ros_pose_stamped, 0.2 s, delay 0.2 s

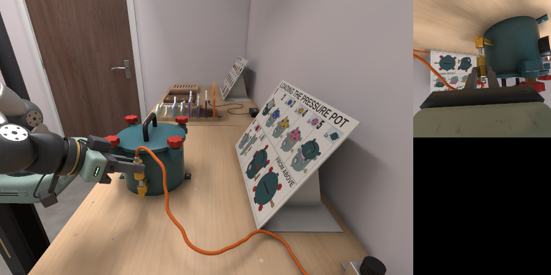R 453 -202 129, 63 59 -50, -69 73 0, 21. Base. Camera 616 -623 396, 0 91 -42, 100 1 1
pose: {position: {x: 0.4526, y: -0.2022, z: 0.1288}, orientation: {x: -0.320, y: 0.806, z: 0.184, w: 0.463}}
gripper: {position: 0.0212}
base: {forward: 0.0000, left: 0.0000, turn_left: 0.000}

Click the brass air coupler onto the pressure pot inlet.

pose: {position: {x: 0.4531, y: -0.2025, z: 0.1201}, orientation: {x: -0.336, y: 0.801, z: 0.188, w: 0.459}}
gripper: {position: 0.0000}
base: {forward: 0.0000, left: 0.0002, turn_left: 0.000}
